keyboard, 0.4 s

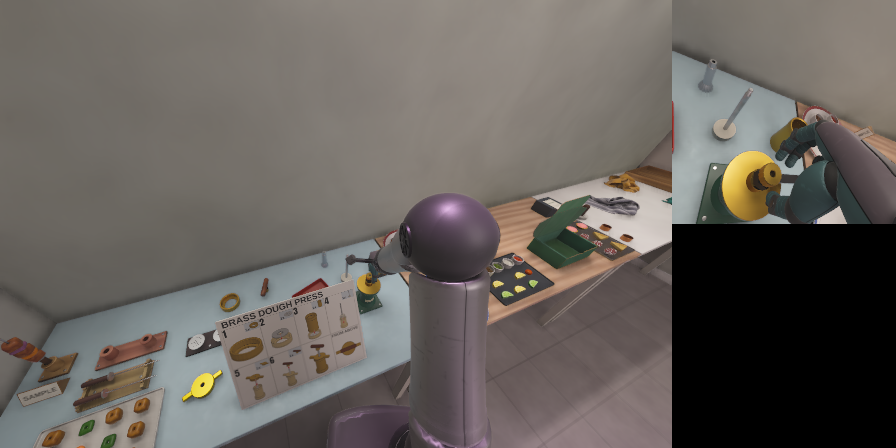R 136 660 515, 0 100 0, 8 0 100, 37, tips 15 21 124, 24 73 125, 6 73 125, -10 41 66, -21 39 60. Base. Camera 825, 0 63 77, 100 0 0

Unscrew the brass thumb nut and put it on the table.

> a7 r2 s3 e1
